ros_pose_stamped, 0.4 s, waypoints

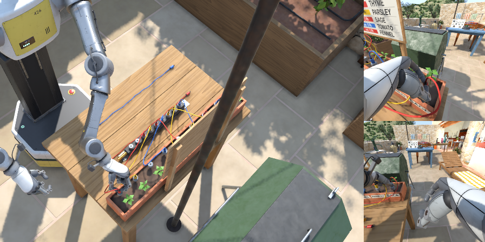R 628 -354 203, 20 54 -82, 94 -34 0, 14, tips 16 30 122, 18 72 123, 7 47 80, -11 44 71. L 834 -165 139, 41 -40 -82, -71 -71 -1, 1, tips 18 -38 122, 20 -62 123, 7 -49 66, -11 -47 59. Base. Camera 1230 -450 1708, -25 41 -88, 72 69 11
right_pose: {position: {x: 0.6282, y: -0.3537, z: 0.2031}, orientation: {x: -0.780, y: -0.548, z: -0.246, w: 0.172}}
right_gripper: {position: 0.0137}
right_thumb: {thumb_x: 0.0163, thumb_y: 0.0296, thumb_z: 0.1217}
right_index: {index_x: 0.0178, index_y: 0.0719, index_z: 0.1233}
right_middle: {middle_x: 0.0071, middle_y: 0.0470, middle_z: 0.0798}
right_ring: {ring_x: -0.0106, ring_y: 0.0435, ring_z: 0.0713}
left_pose: {position: {x: 0.8341, y: -0.1645, z: 0.1392}, orientation: {x: 0.880, y: -0.364, z: 0.282, w: 0.113}}
left_gripper: {position: 0.0009}
left_thumb: {thumb_x: 0.0176, thumb_y: -0.0384, thumb_z: 0.1225}
left_index: {index_x: 0.0200, index_y: -0.0617, index_z: 0.1228}
left_middle: {middle_x: 0.0069, middle_y: -0.0493, middle_z: 0.0664}
left_ring: {ring_x: -0.0109, ring_y: -0.0473, ring_z: 0.0591}
base: {forward: 0.0000, left: 0.0000, turn_left: 0.000}

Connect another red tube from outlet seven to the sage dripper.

right_pose: {position: {x: 0.6282, y: -0.3521, z: 0.2028}, orientation: {x: -0.780, y: -0.548, z: -0.246, w: 0.172}}
right_gripper: {position: 0.0139}
right_thumb: {thumb_x: 0.0158, thumb_y: 0.0296, thumb_z: 0.1216}
right_index: {index_x: 0.0176, index_y: 0.0724, index_z: 0.1233}
right_middle: {middle_x: 0.0071, middle_y: 0.0471, middle_z: 0.0799}
right_ring: {ring_x: -0.0106, ring_y: 0.0435, ring_z: 0.0714}
left_pose: {position: {x: 0.8326, y: -0.1627, z: 0.1396}, orientation: {x: 0.880, y: -0.364, z: 0.282, w: 0.113}}
left_gripper: {position: 0.0004}
left_thumb: {thumb_x: 0.0187, thumb_y: -0.0517, thumb_z: 0.1173}
left_index: {index_x: 0.0216, index_y: -0.0496, index_z: 0.1167}
left_middle: {middle_x: 0.0069, middle_y: -0.0493, middle_z: 0.0674}
left_ring: {ring_x: -0.0109, ring_y: -0.0473, ring_z: 0.0601}
